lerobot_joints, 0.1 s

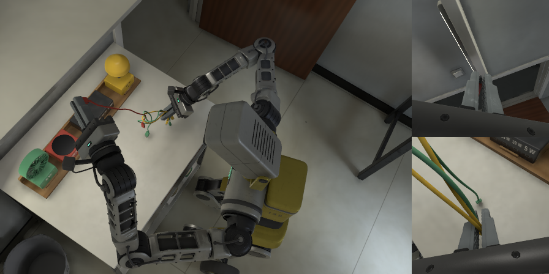R joints 46 81 -55 137 -116 49 -159, 401 -205 126, 54 41 -73, 63 -78 2, 6. L joints 99 24 -27 84 67 -65 68, 525 94 670, 73 -68 9, -43 -36 83, 7. Torso joints 331. Base. Camera 214 473 1516, 0 -42 -91, -96 -27 12
{"right_j1.pos": 46.2, "right_j2.pos": 80.6, "right_j3.pos": -55.0, "right_j4.pos": 136.9, "right_j5.pos": -115.9, "right_j6.pos": 48.6, "right_j7.pos": -159.1, "right_grip.pos": 6, "left_j1.pos": 99.4, "left_j2.pos": 23.8, "left_j3.pos": -27.1, "left_j4.pos": 84.3, "left_j5.pos": 66.5, "left_j6.pos": -65.0, "left_j7.pos": 68.5, "left_grip.pos": 6, "t1.pos": 330.7, "forward.pos": 0.0, "left.pos": 0.0, "turn_left.pos": 0.0}

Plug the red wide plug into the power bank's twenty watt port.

{"right_j1.pos": 46.2, "right_j2.pos": 80.6, "right_j3.pos": -55.0, "right_j4.pos": 137.0, "right_j5.pos": -115.8, "right_j6.pos": 48.5, "right_j7.pos": -159.1, "right_grip.pos": 6, "left_j1.pos": 99.4, "left_j2.pos": 23.8, "left_j3.pos": -27.1, "left_j4.pos": 84.3, "left_j5.pos": 66.5, "left_j6.pos": -65.0, "left_j7.pos": 68.5, "left_grip.pos": 0, "t1.pos": 330.8, "forward.pos": 0.0, "left.pos": 0.0, "turn_left.pos": 0.0}
